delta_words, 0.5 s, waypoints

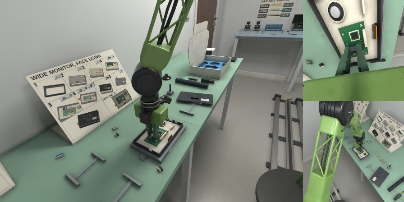R -26 421 430, 0 100 0, 81 0 -58, 17. Base. Camera 1246, -4 52 85, 100 8 0

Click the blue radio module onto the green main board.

R up 4 tipaway 0 close 7 B500500500
